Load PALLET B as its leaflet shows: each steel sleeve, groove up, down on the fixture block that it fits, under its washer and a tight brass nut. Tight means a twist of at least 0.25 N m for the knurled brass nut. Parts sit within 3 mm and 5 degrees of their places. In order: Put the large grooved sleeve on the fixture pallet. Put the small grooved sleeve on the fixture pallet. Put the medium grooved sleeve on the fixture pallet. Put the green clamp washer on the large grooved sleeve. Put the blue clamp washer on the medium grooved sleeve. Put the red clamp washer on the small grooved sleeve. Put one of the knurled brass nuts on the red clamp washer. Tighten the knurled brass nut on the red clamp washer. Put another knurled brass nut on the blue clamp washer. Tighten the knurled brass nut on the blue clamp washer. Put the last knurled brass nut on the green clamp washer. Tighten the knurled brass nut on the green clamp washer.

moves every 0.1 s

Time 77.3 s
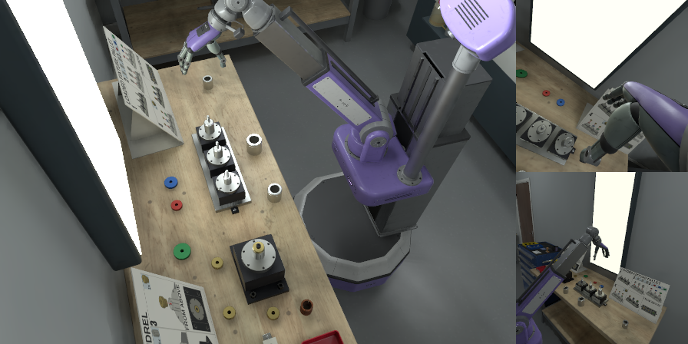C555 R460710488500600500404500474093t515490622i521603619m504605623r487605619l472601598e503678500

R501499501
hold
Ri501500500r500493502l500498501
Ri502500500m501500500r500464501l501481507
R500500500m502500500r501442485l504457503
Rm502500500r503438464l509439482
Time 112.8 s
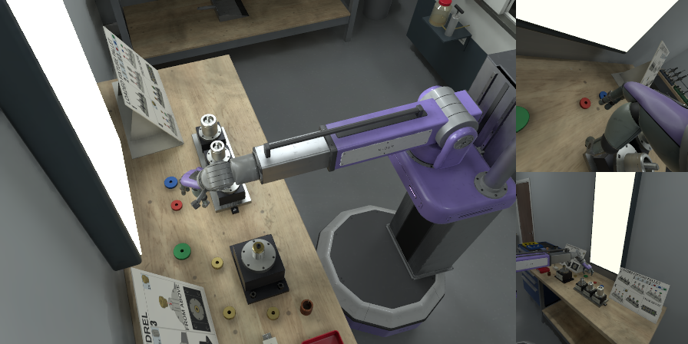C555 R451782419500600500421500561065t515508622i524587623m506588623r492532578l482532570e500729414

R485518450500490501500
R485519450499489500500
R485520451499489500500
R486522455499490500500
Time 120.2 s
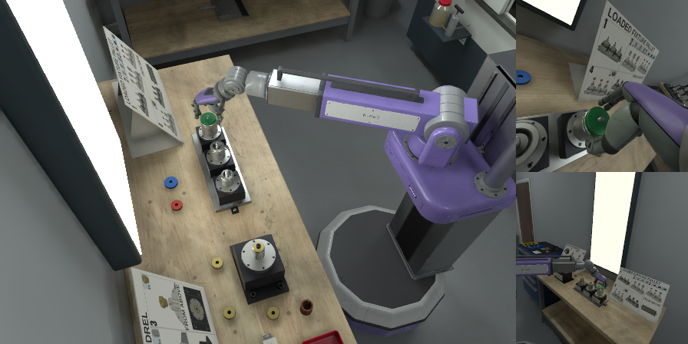C555 R457773496500600500409500542062t515508622i524585623m506585624r492529567l483530559e509723482

Rt500500499l500501510
R500495500t500502500m500500499
R500489499r500501503
R496487494500499500500r500501503l500502504
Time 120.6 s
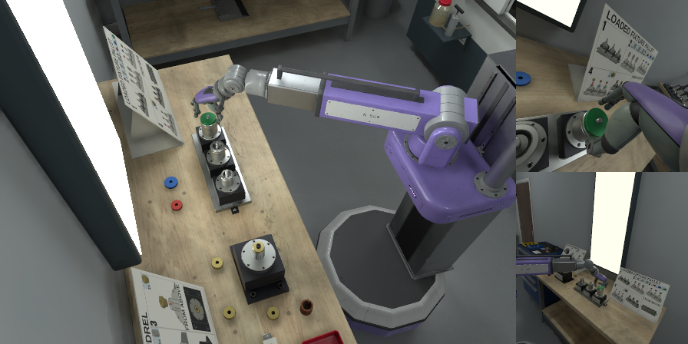C555 R457771496500600500409500542064t515508622i524587623m506587623r492530576l482531568e508721482

R491491486500497500500l500501502
R483501476500496500500t500503500m501497500r500501502l500501503
R476511467500496500500t500504500i500499500
R471519461500496500500t500503500
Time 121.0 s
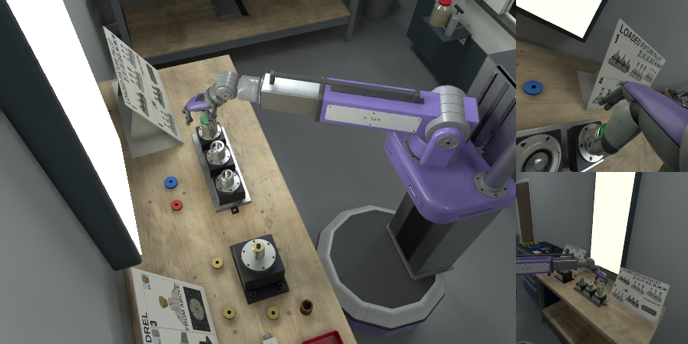C555 R450772486500600500407500537060t515510622i524586623m507584623r492531578l482532570e503721476

R469522459500496500500i500498500m500499500
R469525457499496500500t500499500i500501500
R470526458499496501500t500506499i499498500m500496499r500499498l500500499
R471527459499496501500t500499500i500501500m499500500r500500499l500501500
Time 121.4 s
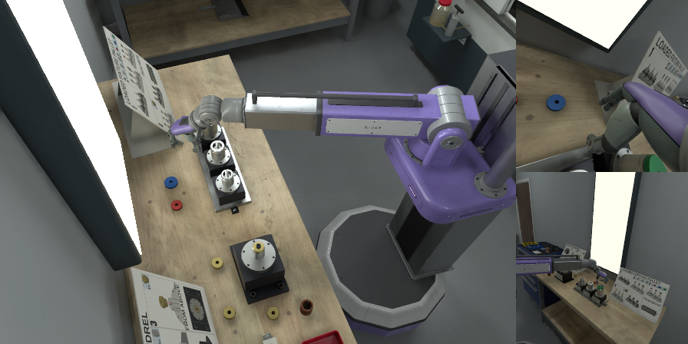C555 R439781471501600500406501533058t515512622i524586623m507583623r492531578l482532570e491729464

R471528459500496501500t500499500i500499500
R473529462500496501500t501507499i500498500m500497500r500500498l501500499
R476529466500496501500t500499500i500501500m500501500r499500500l500500501
R483527475499497500500t500499500i500499500
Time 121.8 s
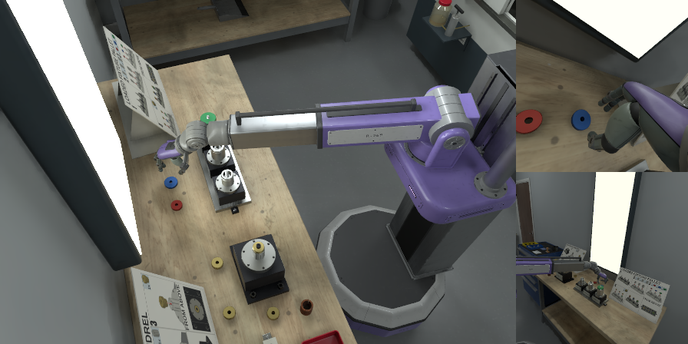C555 R427794455500600500404500527053t515515622i524585623m506582623r491531577l482532570e481740452

R490522486499498500500l500500501
R497516495t500498500
R500507499500499501500
hold
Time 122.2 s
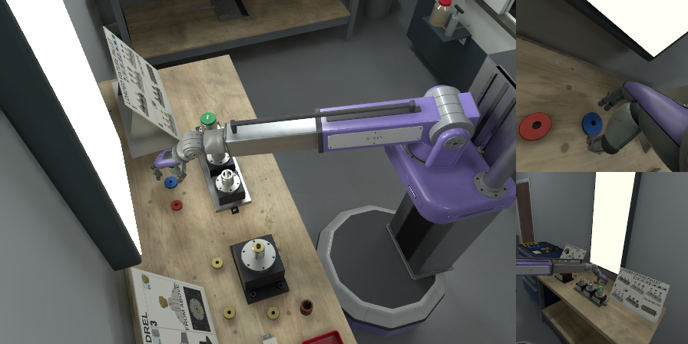C555 R425800452500600500403500526056t515512622i524584623m506584623r491531578l481532570e478746449

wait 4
R501498501
hold
hold
hold
R501503501
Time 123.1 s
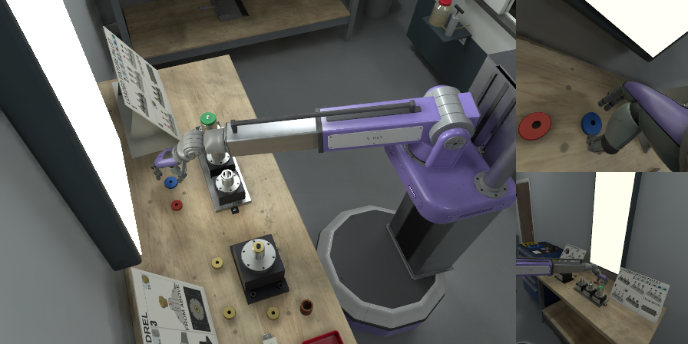C555 R425800452500600500403500525057t515512622i524584623m506584623r491531578l481532570e478745449

R501507500
R501510500
R501510500t500501500i500502499m500499500
R501509501t500505500i500498499m500495500
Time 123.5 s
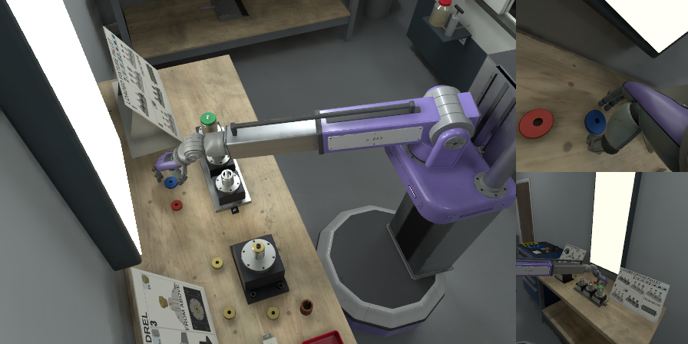C555 R425804452500600500403500525056t515512622i524584623m506583623r491531578l481532570e478749449

R501508501t500508500i500494500m500492500
Rt500510500i500491500m500489500
Rt500508500i500489500m500494500
R501499500t500502500i500495500m500496500
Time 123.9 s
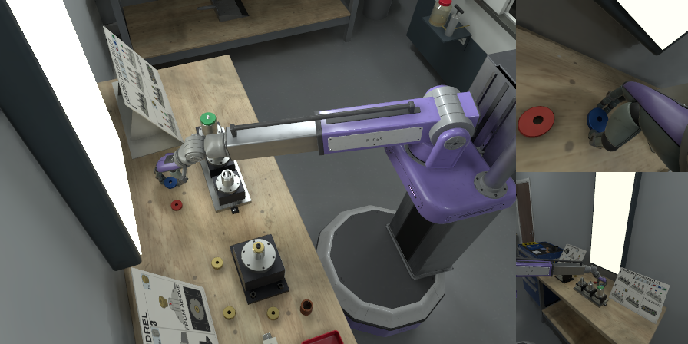C555 R425806452500600500403500525041t515519622i524575623m506575623r491531578l481532570e478751449

Rt500494500i500501500m500499500
Rt501511497i499493500m500491498r500499498l501500499
Rt503530490i498484497m500484495r501499496l502499496
R501498501t505542482i498477495m499477491
R501491501r500499496l502500496
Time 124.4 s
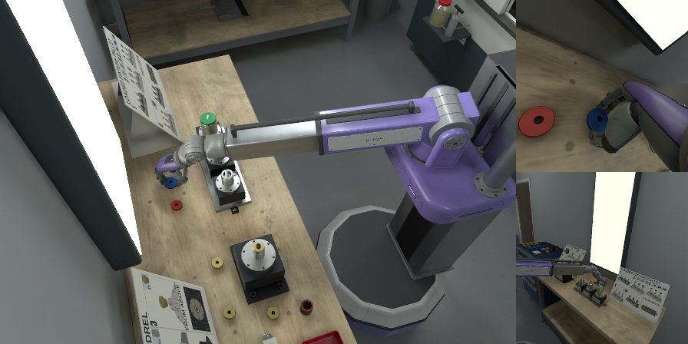C555 R425806452500600500403500525037t516520621i524573623m506572623r492531575l482531567e478751449

R502481501t504542481i497474493m500474490r500499496l502500496
R506468502t504540482i496475493m501475490r500499496
R512459504t503536486i496478495m500478492r500499496l501499496
R521455509t503531489i497482496m499481494r500499496l500499496
